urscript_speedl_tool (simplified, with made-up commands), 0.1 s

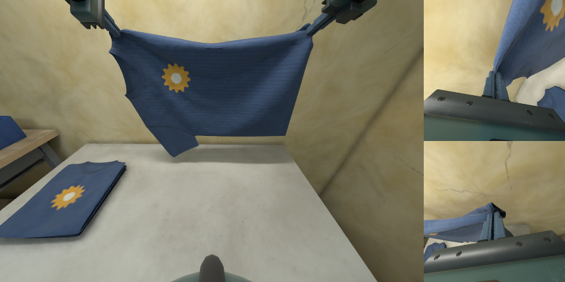R 315 -37 560, -22 56 80, 98 13 18, 3. L -304 -35 563, -1 57 82, 0 82 -57, 3. Base. Head 0 34. Camera 1326, 0 57 82, 100 0 0

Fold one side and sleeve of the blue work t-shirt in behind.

right: speedl(in_tool([-0.036, 0.003, 0.022, 0.00, -0.05, 0.01]), a=5)
right: rq_move(255)
left: speedl(in_tool([0.001, 0.036, 0.020, -0.05, 0.00, 0.00]), a=5)
left: rq_move(255)
set_base([0.000, 0.000, 0.00])
set_head([0.00, 0.00])
